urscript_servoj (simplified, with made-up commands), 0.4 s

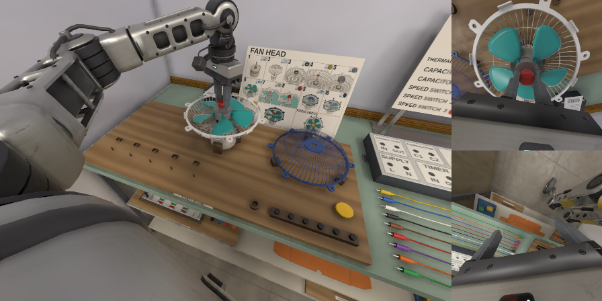R joints 77 111 -50 140 -66 103 -15, 206 -365 258, 0 0 -100, -76 65 0, 110. L joints 88 51 -78 84 -92 100 -165, 502 302 198, 0 0 -100, 32 95 0, 28. Torso joints 424. Base. Head 32 47. Camera 108 42 477, 58 36 -73, 53 -85 0
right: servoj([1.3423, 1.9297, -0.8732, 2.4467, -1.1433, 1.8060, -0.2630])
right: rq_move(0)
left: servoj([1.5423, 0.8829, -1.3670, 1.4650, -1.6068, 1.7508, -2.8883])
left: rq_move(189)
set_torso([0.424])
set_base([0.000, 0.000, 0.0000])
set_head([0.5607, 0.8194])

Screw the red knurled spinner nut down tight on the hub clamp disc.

left: servoj([1.5419, 0.8842, -1.3665, 1.4668, -1.6071, 1.7491, -2.9000])
left: rq_move(164)
set_base([0.000, 0.000, -0.0003])
